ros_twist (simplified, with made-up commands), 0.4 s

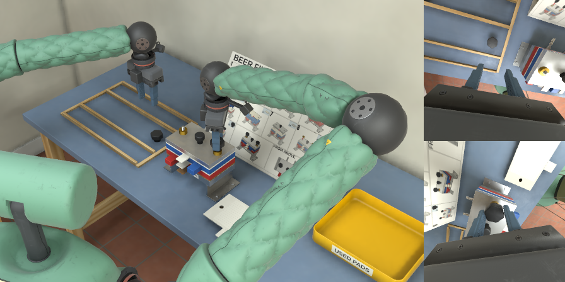R 673 -150 176, 0 0 -100, -99 -16 0, 40. L 787 111 193, 0 0 -100, -42 -91 0, 48. Camera -460 -528 1145, 73 26 -63, 32 -95 -1

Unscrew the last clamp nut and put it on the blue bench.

right_twist: {linear: {x: 0.001, y: 0.000, z: -0.002}, angular: {x: -0.01, y: 0.00, z: 0.97}}
right_gripper: {position: 0.029}
left_twist: {linear: {x: 0.000, y: 0.000, z: 0.000}, angular: {x: 0.00, y: 0.00, z: 0.00}}
left_gripper: {position: 0.048}
